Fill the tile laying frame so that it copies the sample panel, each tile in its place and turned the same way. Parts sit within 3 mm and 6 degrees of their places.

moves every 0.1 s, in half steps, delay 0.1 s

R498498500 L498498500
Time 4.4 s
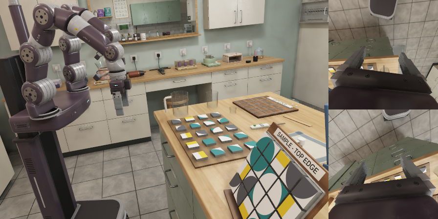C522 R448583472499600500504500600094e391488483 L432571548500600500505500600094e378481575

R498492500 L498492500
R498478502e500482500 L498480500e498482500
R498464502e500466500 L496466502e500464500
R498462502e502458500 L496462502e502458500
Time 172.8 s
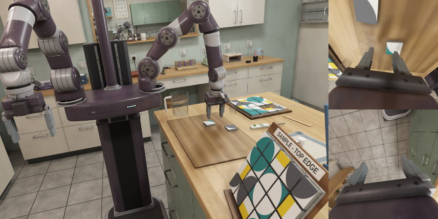C522 R393576407500600501597500523094e388479464 L549620518498598520401501484054e535496510

L467512498501482502500e492512495
Re500500500 L485506499e495508498
Le500502500
hold
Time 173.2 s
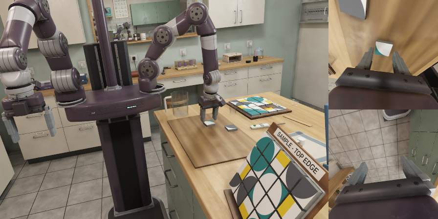C522 R393576407500600501597500523094e388479464 L543622516495598520404500473054e532498508

L501500502
hold
L499500503
L501510502
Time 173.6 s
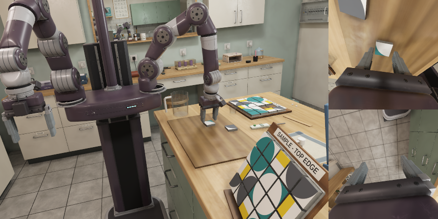C522 R393576407500600501597500523094e388479464 L543622517495598520404500473054e533498508

L501520502
Re500498500 L500518500e502518499
L500508500500500500484e496508500
hold
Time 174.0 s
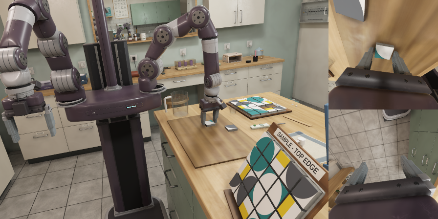C522 R393575407500600501597500523094e388479464 L544625517494598520404500473054e534501508

hold
hold
L499496503
L499486503
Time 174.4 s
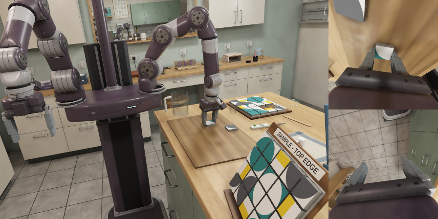C522 R393576407500600501597500523094e388479464 L544625517494598520404500473045e534501508

L501474504500504500504
L518468508500512500500
L544468515500524500500
L584474530500544500500
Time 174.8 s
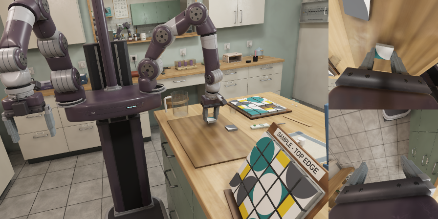C522 R393576407500600501597500523094e388479464 L547620518496598520402500479045e532498509

L618482545500562500500
L640488553500574500500
L651490558499580498500
L653492559500584496500
